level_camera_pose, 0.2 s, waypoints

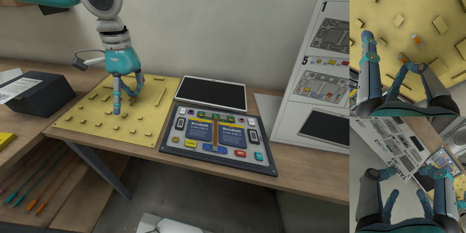R 259 -123 234, 27 96 4, -94 26 23, 60, tips 0 -37 123, 36 0 123, 0 36 123, -36 0 123. L -125 227 317, 0 100 1, -97 0 24, 0, tips 0 3 123, 82 0 119, 0 -6 123, -76 0 122. Base. Head 13 46. Camera 258, 0 72 70, 100 0 0
R565469308527596504406526523060t500500500i500500500m500500500r500500500 L469557329500600501403500524000t500500500i500500500m500500500r500500500 B500500500 E500500

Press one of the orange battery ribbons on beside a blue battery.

L471555328t500493496i503500497m500511494r501500500 E499499
